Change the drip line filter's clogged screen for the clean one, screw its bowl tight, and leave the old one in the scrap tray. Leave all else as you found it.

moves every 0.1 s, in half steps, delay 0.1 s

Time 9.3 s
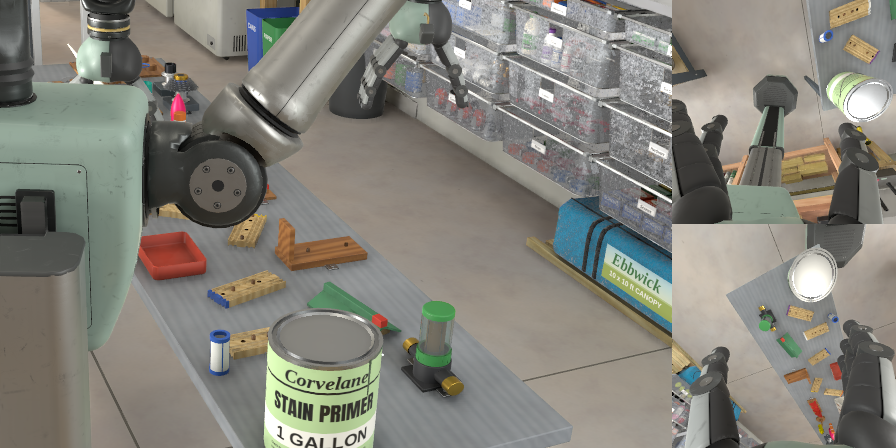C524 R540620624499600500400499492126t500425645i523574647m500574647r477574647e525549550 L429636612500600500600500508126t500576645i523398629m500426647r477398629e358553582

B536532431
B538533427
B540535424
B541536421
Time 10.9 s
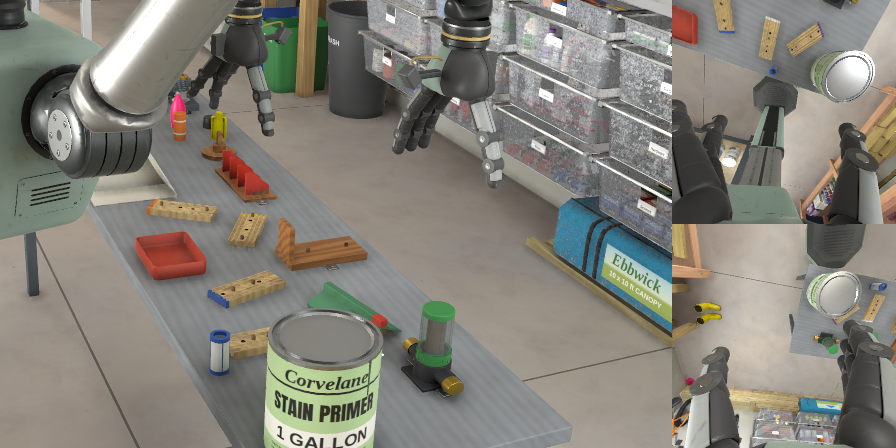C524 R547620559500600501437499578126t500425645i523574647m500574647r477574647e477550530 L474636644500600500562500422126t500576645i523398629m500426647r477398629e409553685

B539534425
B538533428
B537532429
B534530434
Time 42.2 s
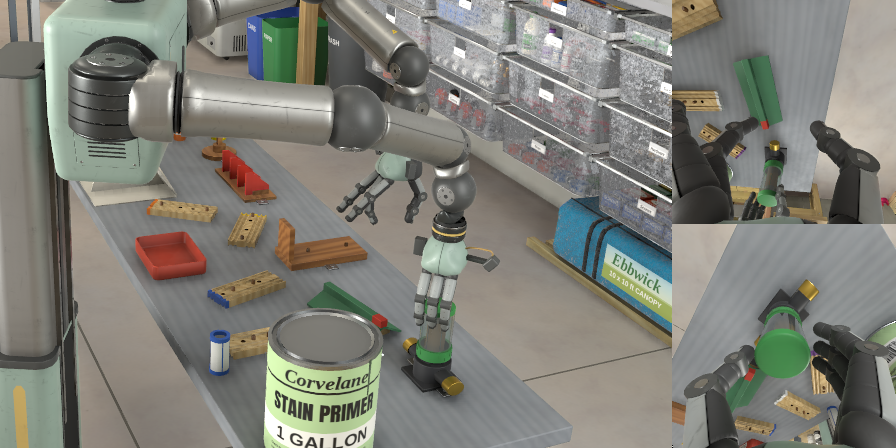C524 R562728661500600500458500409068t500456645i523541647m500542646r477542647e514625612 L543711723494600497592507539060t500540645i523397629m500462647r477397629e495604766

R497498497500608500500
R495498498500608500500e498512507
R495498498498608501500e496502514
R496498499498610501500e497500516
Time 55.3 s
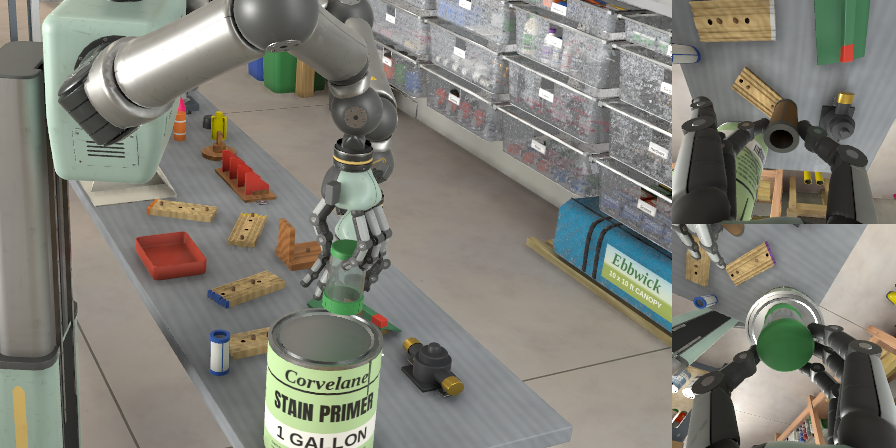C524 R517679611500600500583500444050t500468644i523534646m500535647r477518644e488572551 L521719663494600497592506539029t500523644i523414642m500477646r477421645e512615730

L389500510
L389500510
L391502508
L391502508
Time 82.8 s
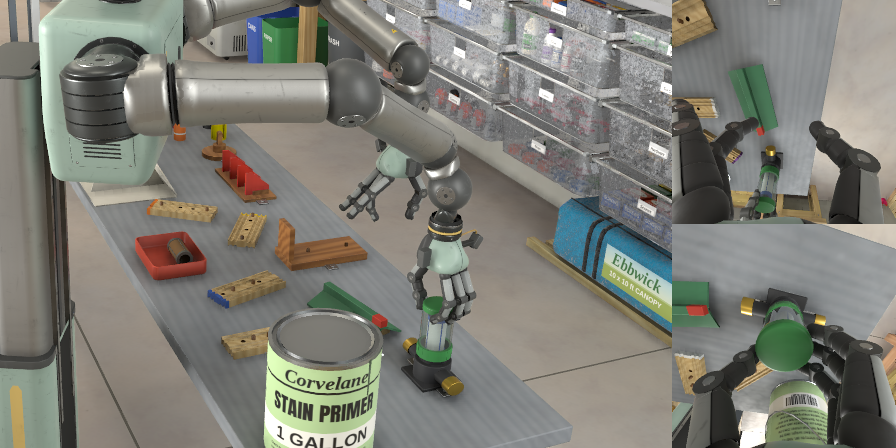C524 R560727660500600500564500423050t500467645i523533645m500534646r477518644e512616614 L544712729495600499592505538059t500539645i523400632m500463646r477398629e493606768

R498504505500610500500
R499504504500610500500
R499504504501610502500
R501504502501612502500
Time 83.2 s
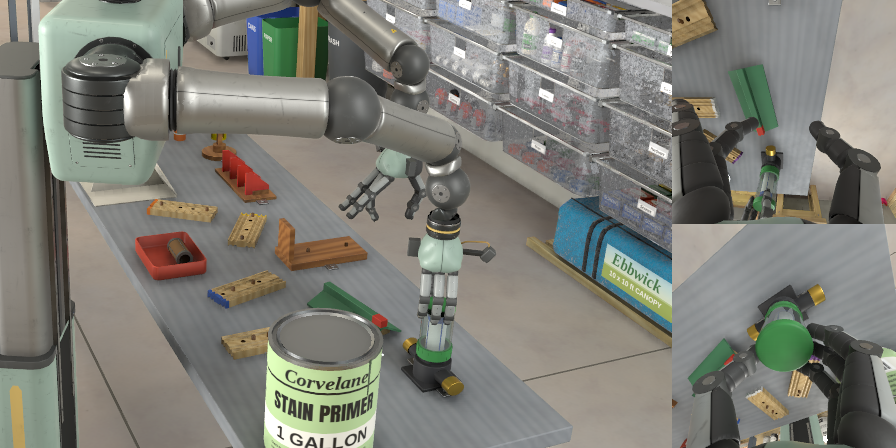C524 R560727662501600500489500401050t500467645i523533645m500534646r477518644e512623613 L544712729495600499592505538059t500539645i523400632m500463646r477398629e493606768

R503504501500612500500
R504504499500612500500
R503504497500610500500
R502504495500610500500e495518516
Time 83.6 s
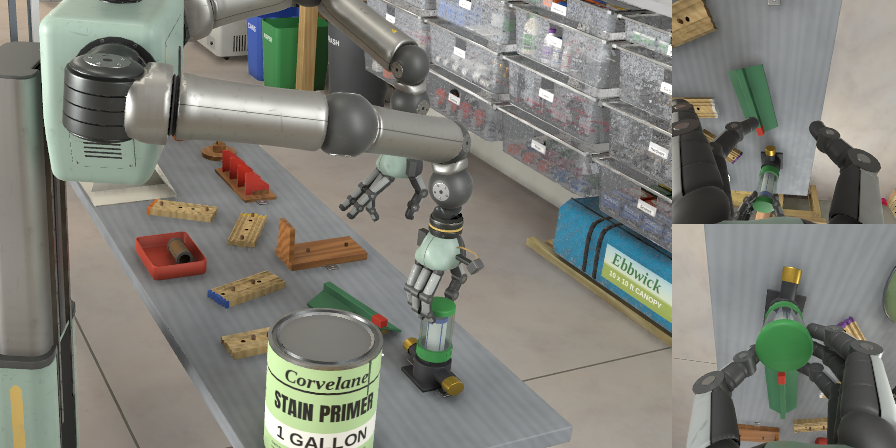C524 R561727664500600500419500441050t500467645i523533645m500534646r477518644e512629615 L544712729495600499592505538059t500539645i523400632m500463646r477398629e493606768

R504504492500612500500e497504516
R503504490500612500500
R501504489500610500500e496508514
R501504489498612501500e495502516
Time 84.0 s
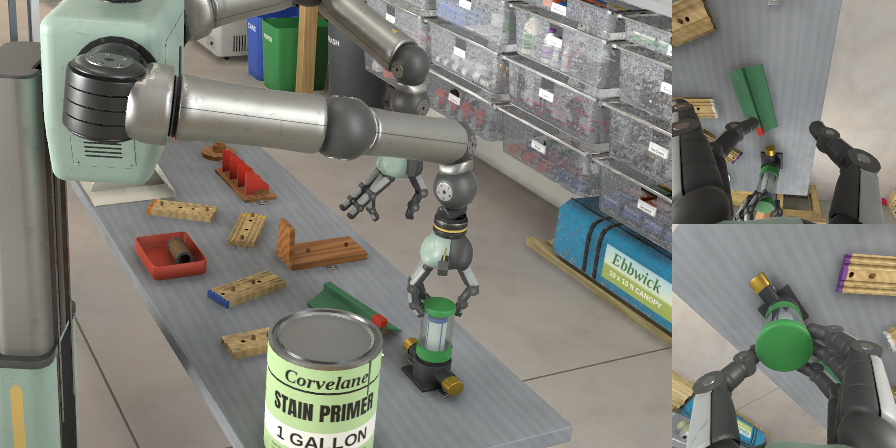C524 R563727664500600500402500520050t500467645i523533645m500534646r477518644e511631617 L544712729495600499592505538059t500539645i523400632m500463646r477398629e493606768

R498504488498610501500e498504513
R497504486500610500500e499508503
R495504485500612500500e500508500
R493504485498610501500e499508503 L497498497
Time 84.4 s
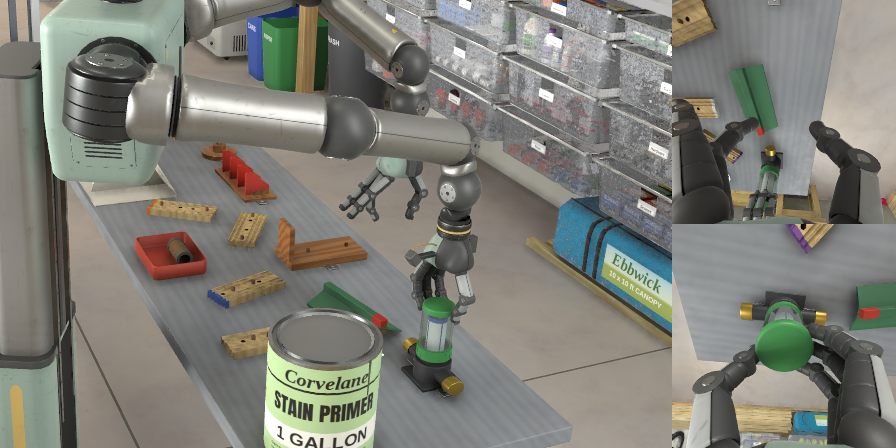C524 R565727663500600501448500585050t500467645i523533645m500534646r477518644e511630617 L544712729495600499592505538059t500539645i523400632m500463646r477398629e493605768

R491504486498610501500e500508500
R489504487498612501500e501506497
R487504487498612501500e501504497
R486504490498610501500e499504496
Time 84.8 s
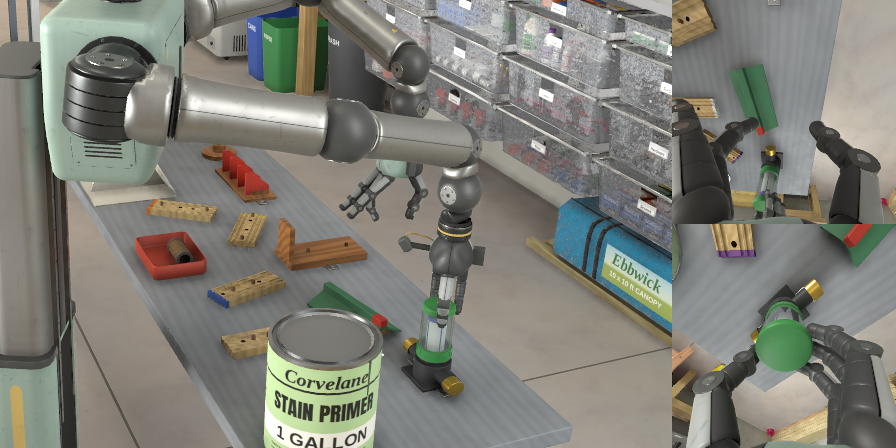C524 R565728661500600501528499596050t500467645i523533645m500534646r477518644e511630614 L544712729495600499592505538059t500539645i523400632m500463646r477398629e493606768

R487504492498610501500e497506499
R485504493498610501500e500502500
R485504494498606501500e499504503
R488504496499580503500e496512508
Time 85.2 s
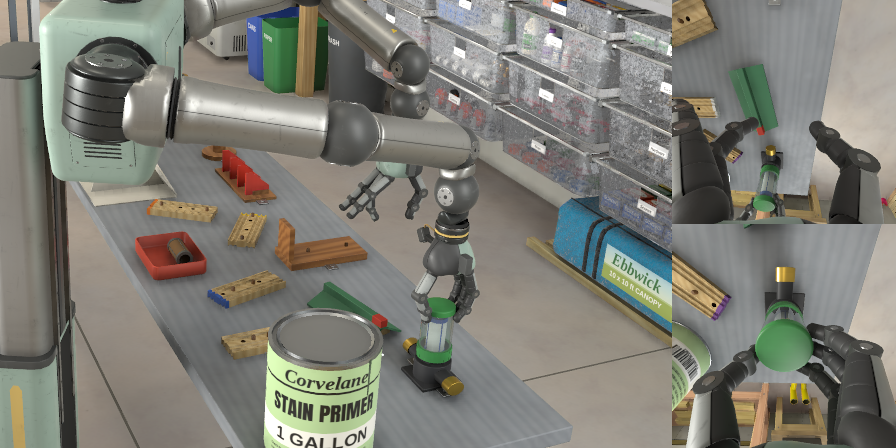C524 R563728659501600500589499545050t500467645i523533645m500534646r477518644e512630611 L544712729495600499592505538059t500539645i523400632m500463646r477398629e493606768

R490504497501550502500e498512507
R492504496501524502500
hold
hold
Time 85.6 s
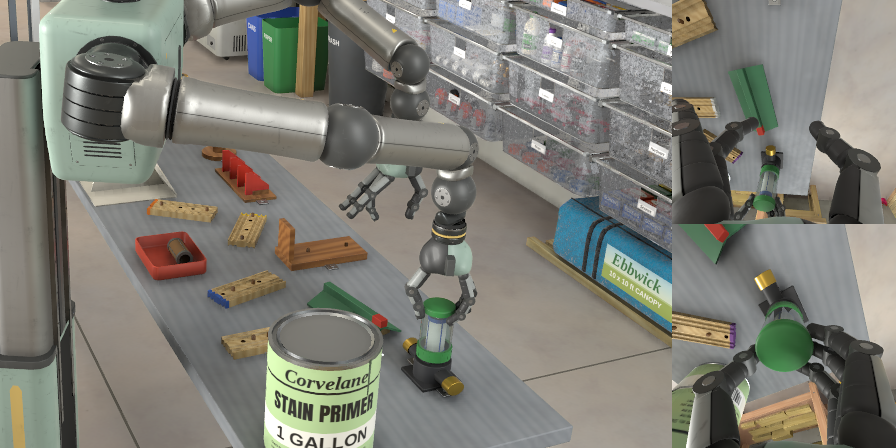C524 R562728659501600501600499505050t500467645i523533645m500534646r477518644e512631609 L544712729495600499592505538059t500539645i523400632m500463646r477398629e493605768

R497498497500500500500
hold
hold
hold
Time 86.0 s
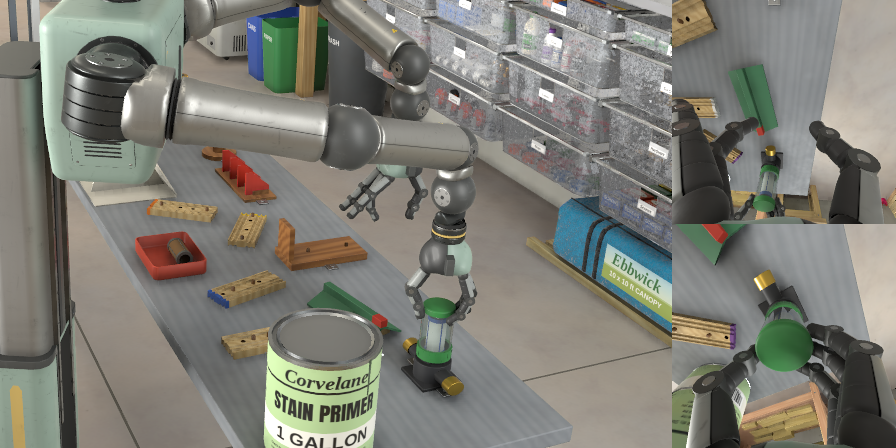C524 R562728659501600501600499505050t500467645i523533645m500534646r477518644e512631609 L544712729495600499592505538059t500539645i523400632m500463646r477398629e493606768

R497498497500500500500
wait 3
Rt500531490i500477494m500479496
R495500498t500515497i500489498m500490499
R493502498499500503500t500499500i500499500m500500501
Ri500501500m500501500r500501500
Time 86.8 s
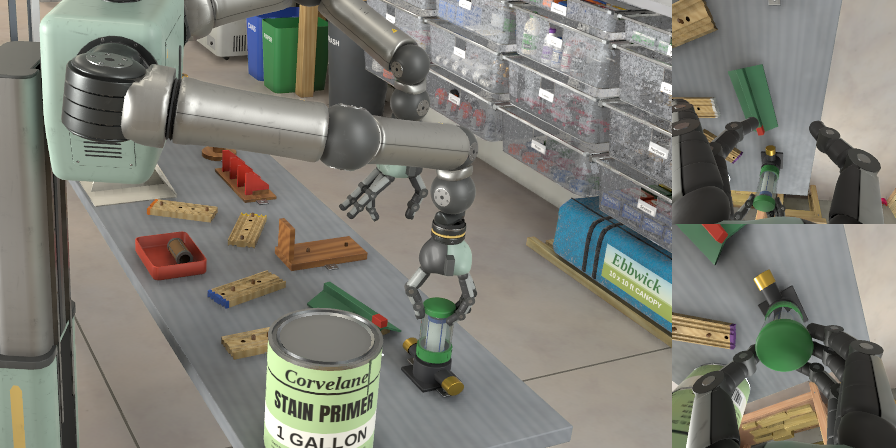C524 R562728659501600501600499505050t500467645i523533645m500534646r477518644e512631609 L544712729495600499592505538059t500539645i523400632m500463646r477398629e493605768

Rt500499500
Rr500502500
R495500498t500499500i500501500m500501500r500503500
R495500498501496502500t500495500i500505500m500505500r500508501
R495500498500492500500t500490500i500510501m500510500r500517502
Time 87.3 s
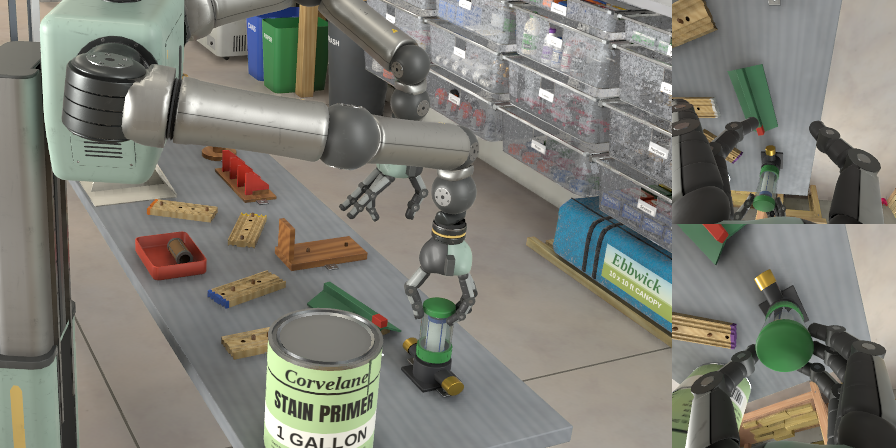C524 R562728659500600500600500505055t500464645i523535645m500537646r477519644e512631610 L544712729495600499592505538059t500539645i523400632m500463646r477398629e493605768

R498498501500484500500i500511501r500519502
R503498501500470500500t500495500i500505501m500504500r500516501
R501498504500438500500t500499500i500500501m500499500
R499498504500406500500i500497500m500497500
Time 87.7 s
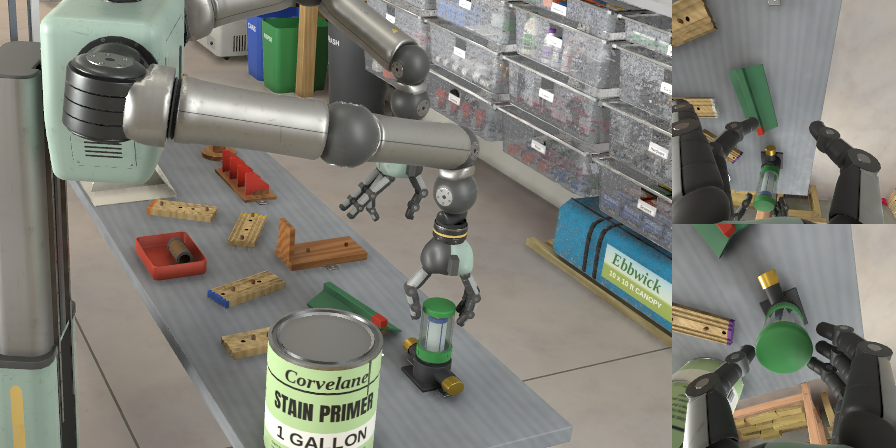C524 R563728660500600500598500518071t500456645i523545646m500545646r477537646e512630612 L544712729495600499592505538059t500539645i523400632m500463646r477398629e493605768

R497496503502392499500i500497500m500497500
R495496504502390499500e499476515
R494498500500390500500
R494498500500392500500
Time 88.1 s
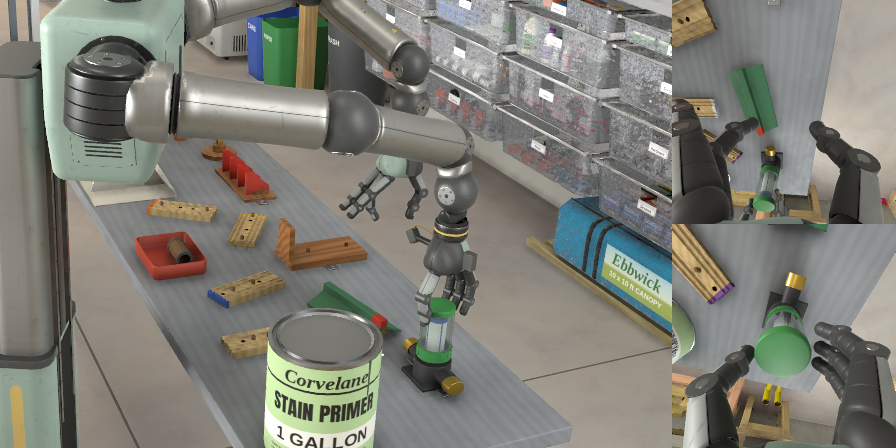C524 R563728661500600500558500581068t500457645i523542647m500542646r477541646e512626614 L544712729495600499592505538059t500539645i523400632m500463646r477398629e493605768

R493498498502392499500
R493498498502390499500e502492506
R496498495500390500500e497500510
R495500498501390502500e496506512
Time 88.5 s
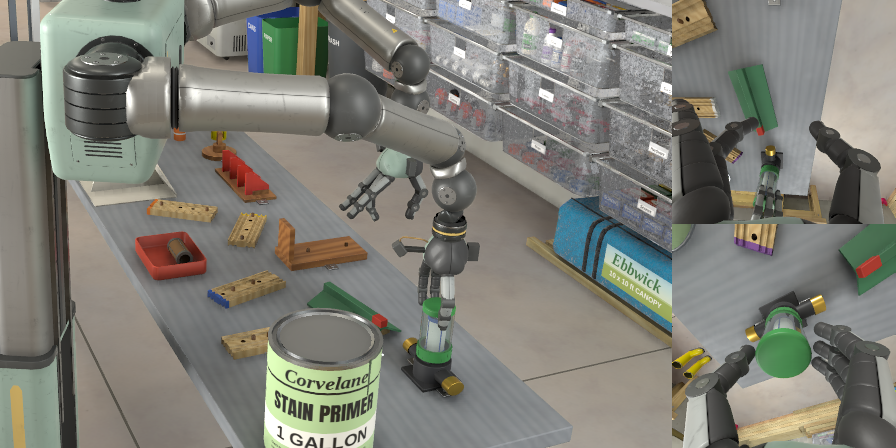C524 R562728662500600500480500598068t500457645i523542647m500542646r477541646e512621615 L544712729495600499592505538059t500539645i523400632m500463646r477398629e493605768

R495498498502390499500e499506504
R497498497502390499500e498502505
R496498495500390500500e498502511
R494500496500388500500e498510507
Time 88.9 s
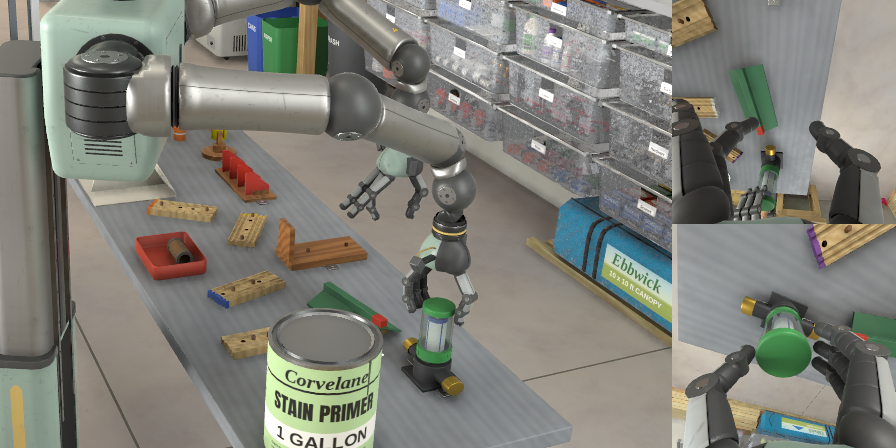C524 R563728662500600500414500551068t500457645i523542647m500542646r477541646e512621615 L544711729495600499592505538059t500539645i523400632m500463646r477398629e493605768

R497496497502388499500e499504503
R496500495502390499500e499508504
R497498497500390500500e495506510
R497498497500390500500e495504510
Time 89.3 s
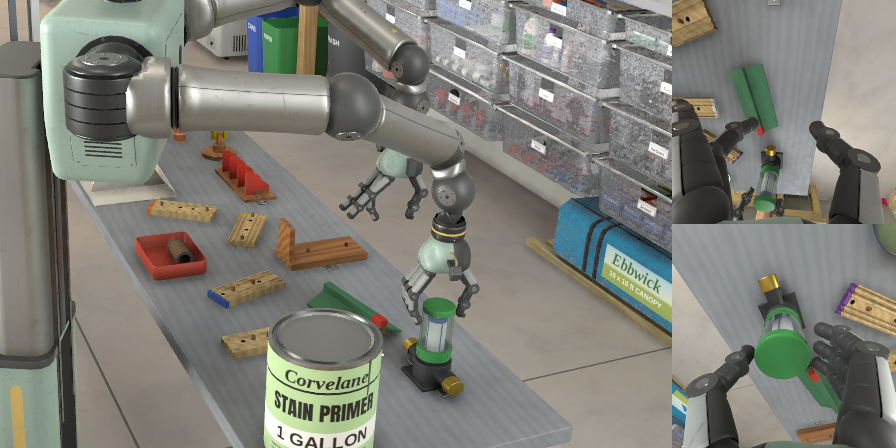C524 R562728661500600500404500470068t500457645i523542647m500542646r477541646e512621615 L544712729495600499592505538059t500539645i523400632m500463646r477398629e493605768

R497498497502390499500e499508504
R499496496502390499500e499506504
R496500495500392500500e499508511
R497500497500390500500e498508511
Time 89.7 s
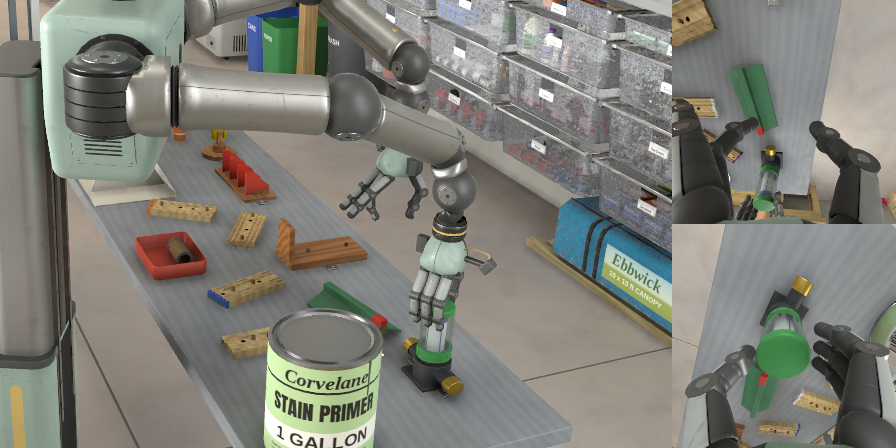C524 R562728661500600500457500410068t500457645i523542647m500542646r477541646e512621615 L544712729495600499592505538059t500539645i523400632m500463646r477398629e493605768

R499496498502390499500e498504507
R497498499502394499500t500502500i500498500m500498500r500498500e498504507
R497498497500420500500t500505500i500495500m500495500r500495500
R495498498500452500500t500509500i500491500m500491500r500491500
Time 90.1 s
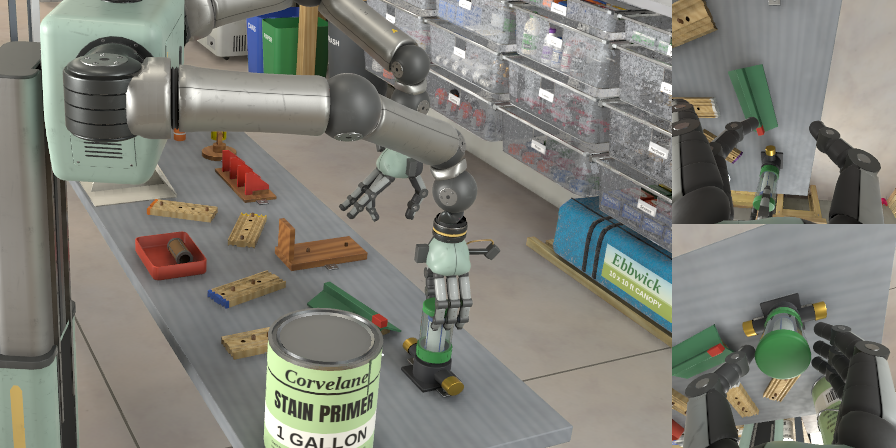C524 R563728661500600500537500407067t500457645i523542647m500542646r477541646e512621615 L544712729495600499592505538059t500539645i523400632m500463646r477398629e493605768

R494498502500492500500t500511500i500489500m500489500r500489500
R494498502500528500500t500503500i500499500m500499500r500499500
R496498501500566500500t500513497i500495499m500494499r500495499
R497500499500596500500t500524493i500490498m500485497r500490498
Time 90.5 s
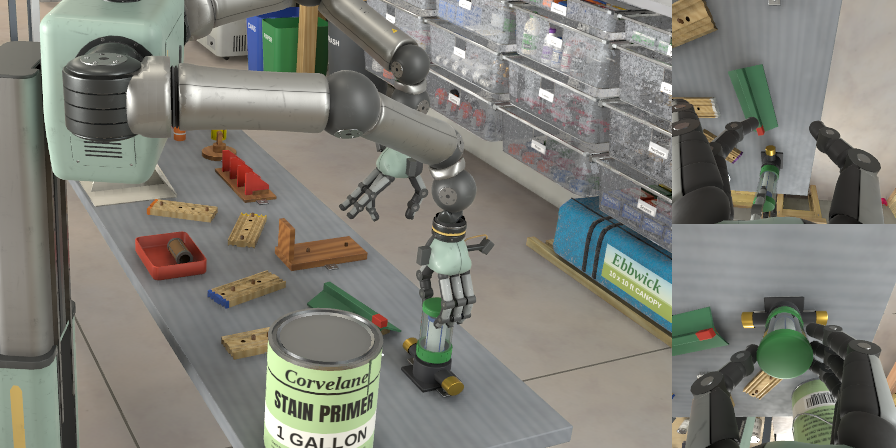C524 R562728662500600500547500412056t500464645i523533647m500537647r477532646e512621616 L544712729495600499592505538059t500539645i523400632m500463646r477398629e493605768

R499500496500608500500t500532489i500484497m500479496r500484497
R498498494500612500500i500487497m500477495r500486497
R498498494500610500500t500533488i500485496m500473494r500483496
R498500494498610501500
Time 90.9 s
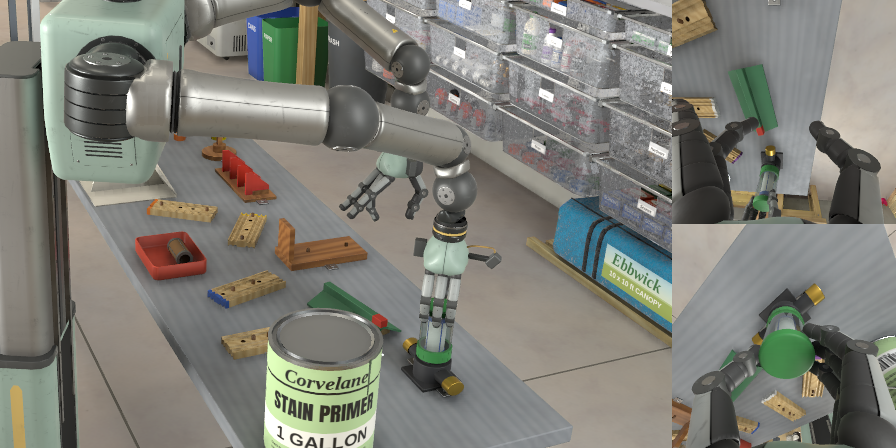C524 R563728662500600500472500404053t500467644i523530646m500537647r477529646e512626615 L544712729495600499592505538059t500539645i523400632m500463646r477398629e493605768

R496498495498612501500
R496498493499610498500e499512503
R496500493499610498500e501504502
R496500493498608501500e496502512
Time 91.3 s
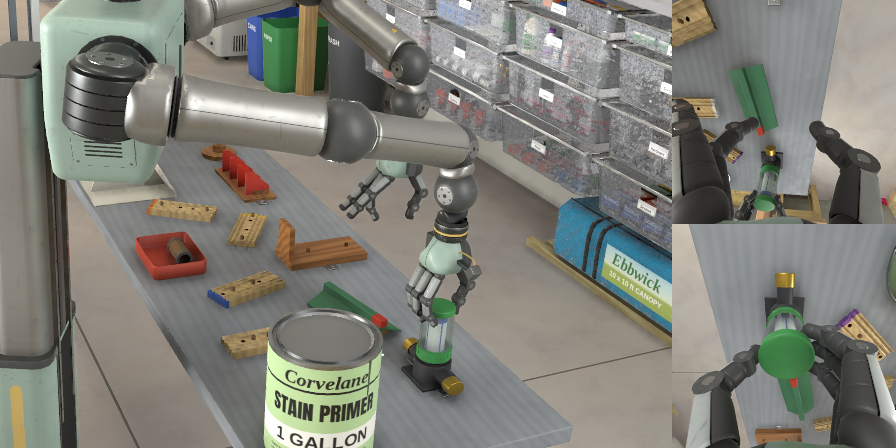C524 R563728662500600500410500457052t500467644i523529646m500537646r477529646e511630614 L544712729495600499592505538059t500539645i523400632m500463646r477398629e493605768

R496498493498612501500e496504512
R494498494498612501500e497504510
R494500494500610500500e499506504
R494498494500610500500e499504504
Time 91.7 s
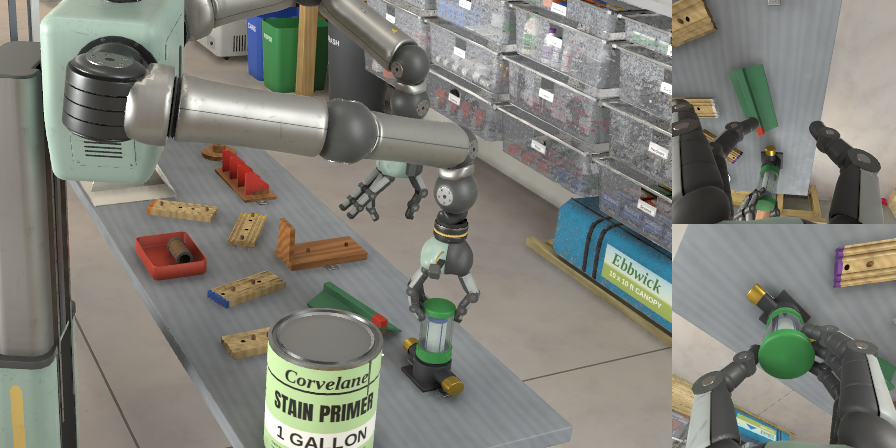C524 R563728661500600500407500537052t500467644i523529646m500537646r477529646e511630614 L544712729495600499592505538059t500539645i523400632m500463646r477398629e493605768

R494498496498610501500e496502512
R494498496498612501500e496502512
R492498496500610500500e499504504
R492500496500610500500e500504506
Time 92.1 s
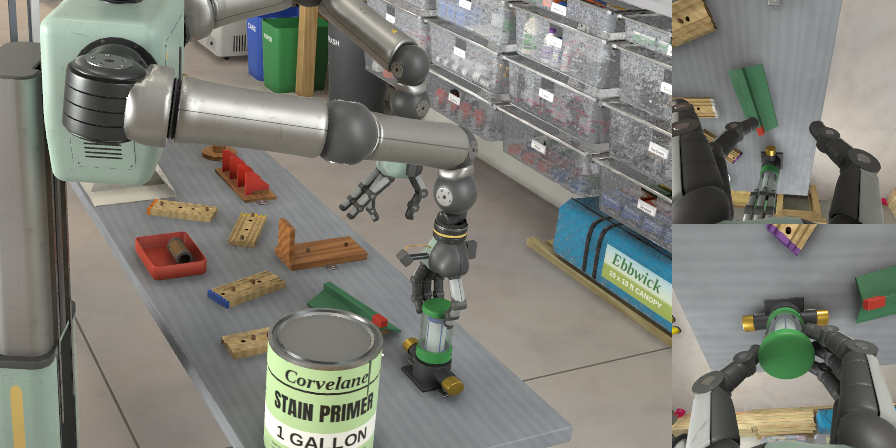C524 R563729661500600500465500594052t500467644i523529646m500537646r477529646e512631613 L544712729495600499592505538059t500539645i523400632m500463646r477398629e493606768

R492498496498612501500e498502511
R493498498498612501500e496502512
R495498498498612501500e496502514
R495498498500610500500e499502509
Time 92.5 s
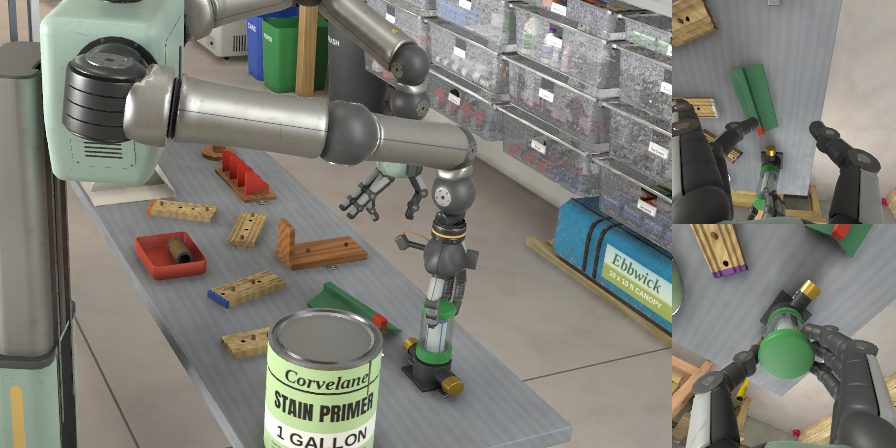C524 R562729661500600500546500589052t500467644i523529646m500537646r477529646e512631613 L544712729495600499592505538059t500539645i523400632m500463646r477398629e493605768

R495498498500610500500e499504509
R495500498498612501500e495504516
R496500499498612501500
R495498498498606501500
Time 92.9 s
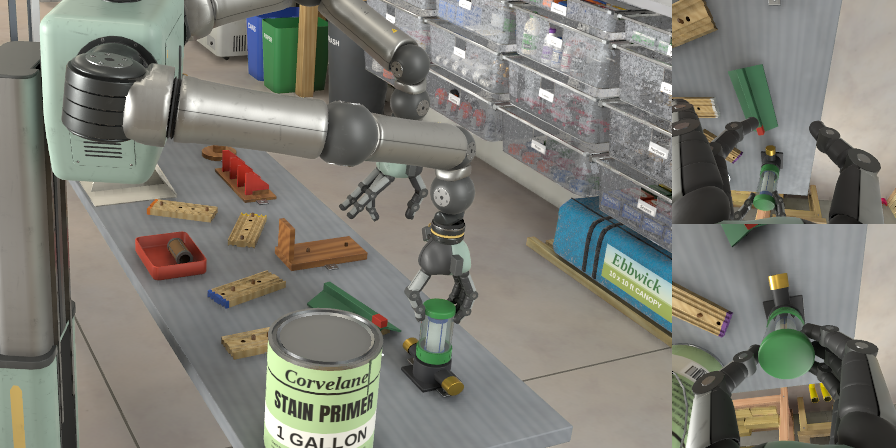C524 R562729662500600500596500526052t500467644i523529646m500537646r477529646e512631613 L544712729495600499592505538059t500539645i523400632m500463646r477398629e493605768

R497498497501580502500
R497500497501552502500
R496498495500524500500
hold
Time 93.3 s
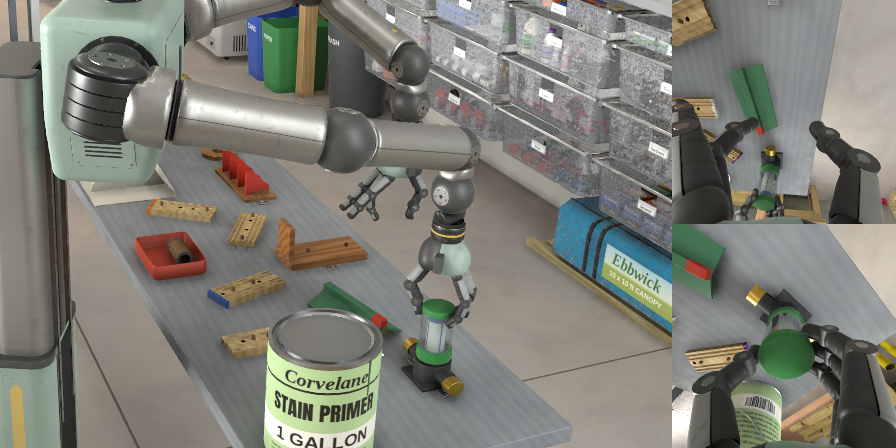C524 R562729662500600500594500466052t500467644i523529646m500537646r477529646e511634613 L544712729495600499592505538059t500539645i523400632m500463646r477398629e493605768

hold
Rt500525492i500489498m500480496r500488497
Rt500509498i500496499m500493499r500496499
Rt500499500i500501500m500501500r500501500
R496498495501498502500
R494498496501496502500i500501500m500501500r500501500
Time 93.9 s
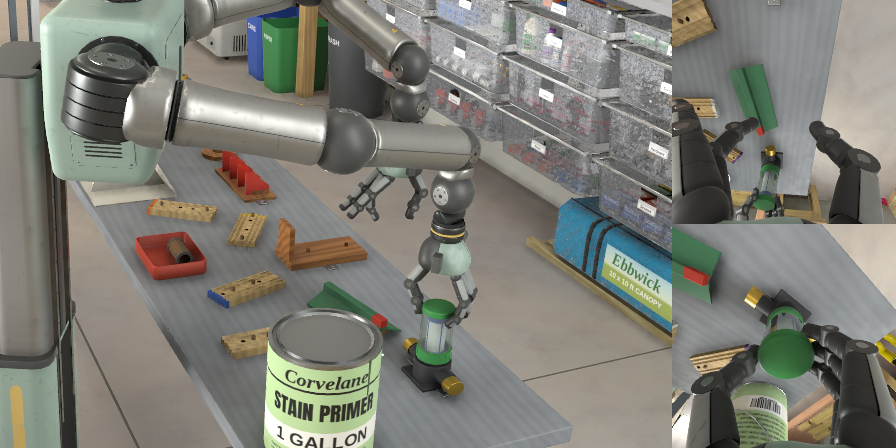C524 R562729662500600500593500463054t500465644i523529646m500538646r477529646e511634613 L544712729495600499592505538059t500539645i523400632m500463646r477398629e493605768

R495498498500492500500t500501500i500501500m500501500r500501500
R499498496502482499500t500498500i500503500m500503500r500503500
R501498496502468499500t500493500i500510500m500507500r500510500
R501498496500438500500t500491500i500512500m500507500r500514500e498484520
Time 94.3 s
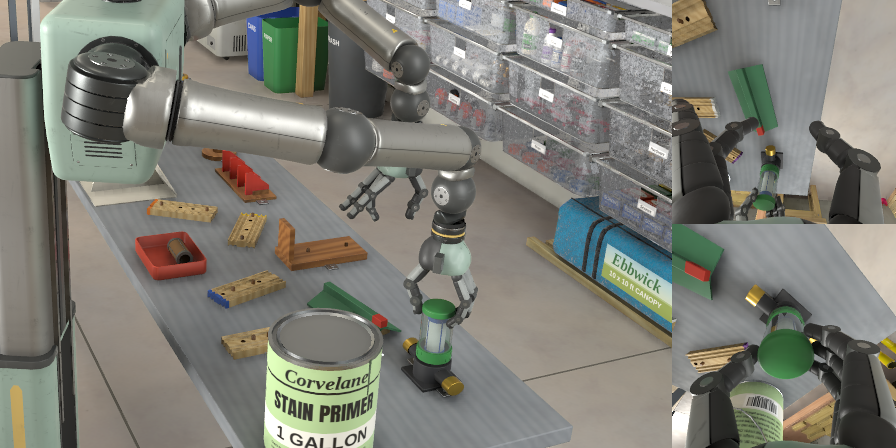C524 R562729662500600500595500470058t500464645i523531646m500539646r477531646e511634614 L544712729495600499592505538059t500539645i523400632m500463646r477398629e493605768

R499498498500408500500t500492500i500509501m500504500r500509501
R498496501502394499500t500496500i500504501m500501500
R496496499502392499500t500499500m500498500
R495498498502392499500t500501500m500497500
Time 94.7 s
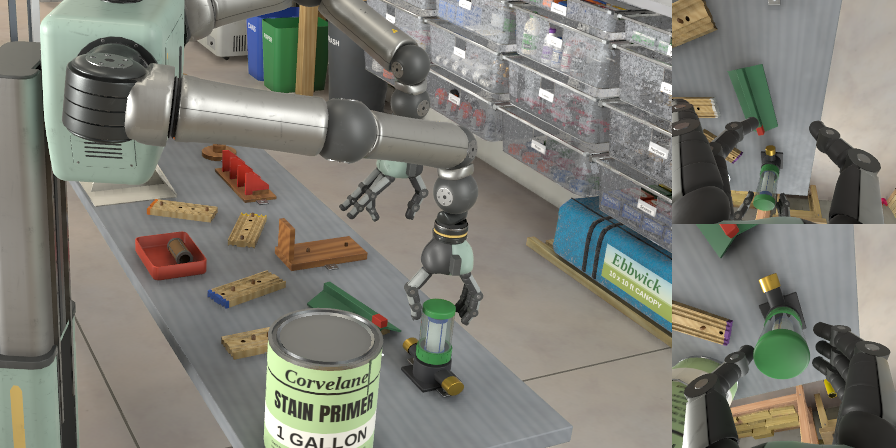C524 R563729662500600500595500530071t500456645i523542646m500545647r477542646e511630615 L544712729495600499592505538059t500539645i523400632m500463646r477398629e493606768

R495498498502392499500m500497500e503476514
R495498498500390500500
R495496498500390500500
R495496498502390499500m500499500e500492506
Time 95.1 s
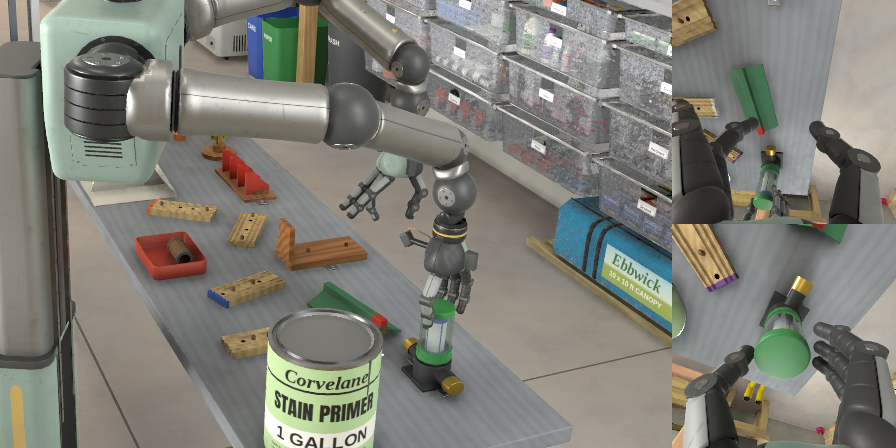C524 R563729662500600500543500590068t500456645i523542647m500542647r477542647e512624616 L544711729495600499592505538059t500539645i523400632m500463646r477398629e493605768

R496496495502392499500
R496500495500392500500e496506508
R495498498500392500500e496510508
R495498498501392502500e497508510
